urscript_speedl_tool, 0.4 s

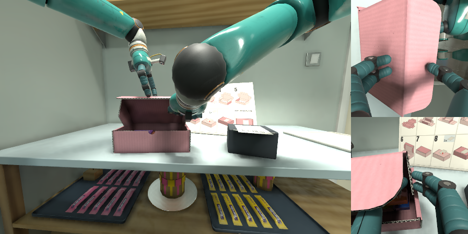R 30 29 390, -1 31 95, 100 5 -1, 7, tips 0 -12 145, 12 12 146, -12 13 147. L -80 -22 381, 26 95 -18, 3 -19 -98, 60, tips 0 39 138, 12 -38 138, -12 -38 139. Base. Head -8 6. Camera 948, 0 11 99, 100 0 0

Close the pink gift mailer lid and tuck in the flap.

speedl(in_tool([0.000, 0.000, 0.000, 0.00, 0.00, 0.00]), a=5) # right
rq_move(217) # right
set_thumb([0.000, -0.017, 0.000]) # right
set_index([0.000, 0.017, 0.000]) # right
set_middle([0.000, 0.016, -0.003]) # right
speedl(in_tool([-0.007, 0.004, 0.006, 0.02, 0.00, 0.01]), a=5) # left
rq_move(133) # left
set_thumb([0.000, 0.000, 0.000]) # left
set_index([0.000, 0.000, 0.000]) # left
set_middle([0.000, 0.000, 0.000]) # left
set_base([0.000, 0.000, 0.000])
set_head([0.00, 0.00])
